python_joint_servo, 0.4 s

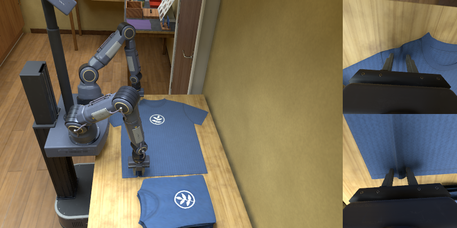R joints 12 44 -15 122 -48 11 -65, 345 -303 15, 0 0 -100, 100 1 0, 34. L joints 12 43 -15 122 -48 11 -66, 344 309 14, 0 0 -100, 100 -1 0, 34. Torso joints 579. Base. Camera 309 -1176 1206, 15 74 -65, 99 -13 9
right.servo_j([0.204, 0.762, -0.257, 2.131, -0.835, 0.197, -1.142])
right.gripper.move(0.034)
left.servo_j([0.214, 0.758, -0.261, 2.127, -0.835, 0.200, -1.155])
left.gripper.move(0.034)
torso.move(0.579)
base.move(0.000, 0.000, 0.000)

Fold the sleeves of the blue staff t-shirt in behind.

right.servo_j([0.206, 0.768, -0.251, 2.119, -0.830, 0.203, -1.140])
right.gripper.move(0.028)
left.servo_j([0.223, 0.765, -0.250, 2.111, -0.832, 0.207, -1.159])
left.gripper.move(0.028)
